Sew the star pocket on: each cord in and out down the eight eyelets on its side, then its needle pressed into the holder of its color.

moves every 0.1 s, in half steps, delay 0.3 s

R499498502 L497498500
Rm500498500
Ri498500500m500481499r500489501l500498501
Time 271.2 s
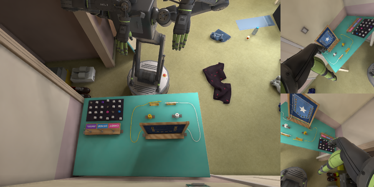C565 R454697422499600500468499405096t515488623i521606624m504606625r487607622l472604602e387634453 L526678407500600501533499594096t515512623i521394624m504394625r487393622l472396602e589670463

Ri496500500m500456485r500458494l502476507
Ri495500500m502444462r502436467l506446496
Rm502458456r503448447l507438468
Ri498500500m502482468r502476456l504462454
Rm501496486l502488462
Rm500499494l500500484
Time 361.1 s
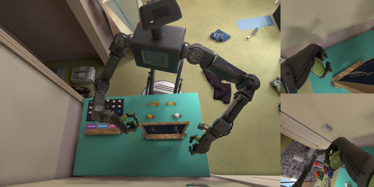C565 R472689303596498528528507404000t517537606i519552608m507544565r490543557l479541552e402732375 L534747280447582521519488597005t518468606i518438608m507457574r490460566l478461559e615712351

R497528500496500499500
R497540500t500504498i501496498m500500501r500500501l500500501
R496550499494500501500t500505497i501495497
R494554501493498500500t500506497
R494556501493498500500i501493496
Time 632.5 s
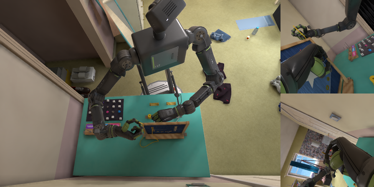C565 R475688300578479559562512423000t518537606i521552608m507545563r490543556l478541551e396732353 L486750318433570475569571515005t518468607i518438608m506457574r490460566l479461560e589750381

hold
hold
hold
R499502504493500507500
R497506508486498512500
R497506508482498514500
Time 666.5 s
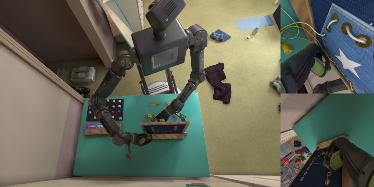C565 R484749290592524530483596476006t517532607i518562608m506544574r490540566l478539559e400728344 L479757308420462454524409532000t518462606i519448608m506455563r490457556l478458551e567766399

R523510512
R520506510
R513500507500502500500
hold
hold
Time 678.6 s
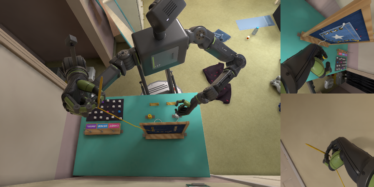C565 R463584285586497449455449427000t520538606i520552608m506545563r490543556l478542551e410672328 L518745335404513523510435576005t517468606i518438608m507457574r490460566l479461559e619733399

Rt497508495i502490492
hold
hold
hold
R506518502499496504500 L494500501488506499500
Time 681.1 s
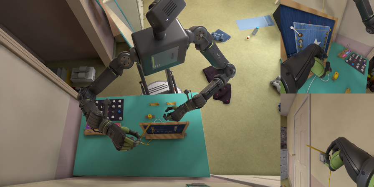C565 R479671276590542486525427437000t518537606i519552608m506545563r490543556l478542551e392715345 L501753328422559520544530585005t517468606i518438608m507457574r490460566l479461559e605743389

R517604500485474511500e541554495 L480506493465510494500
R516604502485474511500 L481506492463510493500
R514604500485474511500 L483508493463510493500
R516606499483474510500 L483508493465510494500
R517606500483474510500 L483508490465510494500
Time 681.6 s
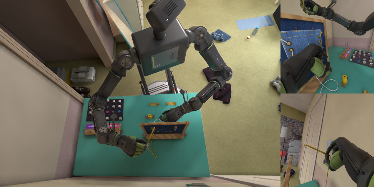C565 R482697276586550499544424453000t518537606i519552608m506545563r490543556l478542551e402730344 L496755325427567508554550567005t517468606i518438608m507457574r490460566l479461559e601745387

R516604502483474510500t498508496 L481508492465512494500
R515602503481472509500 L481508492463510493500
R515602503481472509500e547502472 L481508492463510493500
R515604503483472507500e549494466 L483508490465510494500
R513598502483472507500 L487508491469508495500
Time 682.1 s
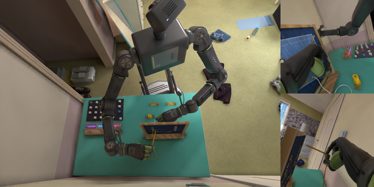C565 R486727275580558511559423477000t518537606i519552608m506545563r490543556l478542551e414739341 L491758322431571492563566542005t517468606i518438608m507457574r490460566l479461559e594749386

R510588503484474506500 L489506495475506497500
R508564503487482505500 L494502498
R507542505490488503500
R502520504 L500498503498500499500
R500506503499498502500
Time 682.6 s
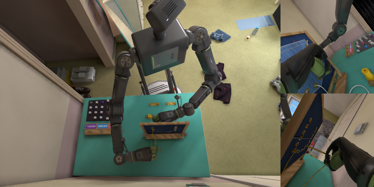C565 R488755275573565521566425506000t517538606i519552608m506545563r490543556l478542551e428738333 L487761318433570475568571516005t517468606i518438608m507457574r490460566l479461559e587753386

hold
hold
hold
hold
hold
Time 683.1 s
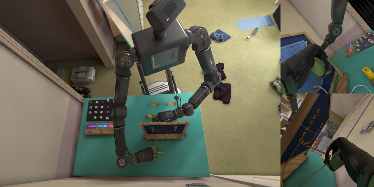C565 R489761275571567523566426513000t517538606i519552608m506545563r490543556l478542551e433736330 L486761318433570474569571514005t517468606i518438608m507457574r490460566l479461559e587753385

hold
hold
R504496508506498502500
R508496513513496502500
R510496514515494503500
R508498513513494502500
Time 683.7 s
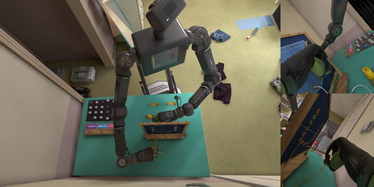C565 R489761275570567524566426512000t517538606i519552608m506545563r490543556l478542551e433736330 L486761318433570474569571514005t517468606i518438608m507457574r490460566l479461559e587753385

R505498513t500507497
R501496516
R497496515 L500496503
R496498512
R497498508
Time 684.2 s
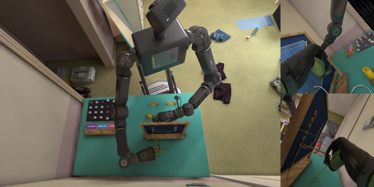C565 R491761278568565533567426508000t517538606i519552608m506545563r490543556l478542551e435736329 L486761318433570474569571514005t517468606i518438608m507457574r490460566l479461559e587753385

R495498507
R495496507
R495496507
R497496508
R499498512
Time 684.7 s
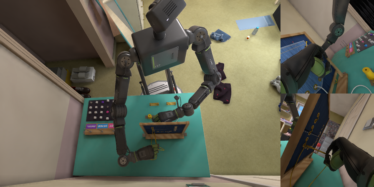C565 R489761280568565533567426508000t517538606i519552608m506545563r490543556l478542551e432738332 L486761318433570474569571514005t517468606i518438608m507457574r490460566l479461559e587753385

R500498514
R500498520500498500500
R503496527500490500500
R506498533497482500500
R507496535497480500500
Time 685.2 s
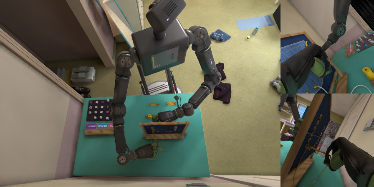C565 R488761283568565533567426508000t517538606i519552608m506545563r490543556l478542551e429741334 L486761318433570474569571514005t517468606i518438608m507457574r490460566l479461559e587753385

R504496535497482500500
R498498538
R491500540499496502500e467514526
R489498536
R492498529
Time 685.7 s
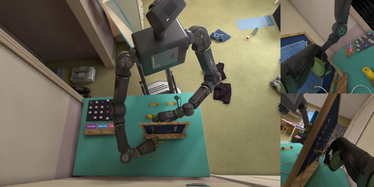C565 R489761291562567541565427519000t517538606i519552608m506545563r490543556l478542551e430741335 L486761318433570474569571514005t517468606i518438608m507457574r490460566l479461559e587753385

R497498518
R500498507
hold
hold
hold
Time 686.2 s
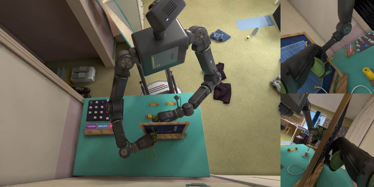C565 R487762298562567541566427520000t517538606i519552608m506545563r490543556l478542551e423745341 L486761318433570474569571514005t517468606i518438608m507457574r490460566l479461559e587753385

hold
L487500498499498502500
L474502491497494500500
L470506491496494499500
L471506492497496500500
L477510494
